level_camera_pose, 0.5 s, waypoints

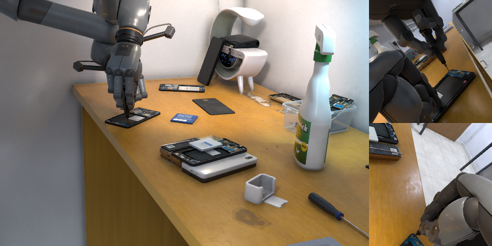R -117 313 1043, 0 100 0, -20 0 -98, 0, tips 20 40 122, 24 52 124, 6 56 124, -14 43 56. L -122 361 1130, 26 88 -39, -48 47 74, 0, tips 23 -44 81, 23 -40 120, 6 -44 75, -13 -40 67. Base. Camera 377, 1 32 95, 100 -4 0
R471578511500600500480500402000t500500500i500500500m500500500r500500500 L469590533526588461452547574000t500500500i500500500m500500500r500500500 B500500500

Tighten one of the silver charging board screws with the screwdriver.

R471579511500600500480500402000t498514494i500494497m500488494r500499500 L469592532526588461452547574000t501501500i500503498m500500501
